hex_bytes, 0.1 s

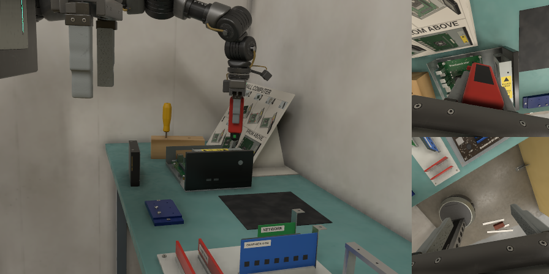R -129 50 509, 0 100 0, 3 0 -100, 110. L 102 219 1281, 0 100 0, -12 0 -99, 42. Base. Camera 411, 1 21 98, 100 -4 0

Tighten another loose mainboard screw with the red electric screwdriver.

8008008008008008000007F5809839800800800B60800800800
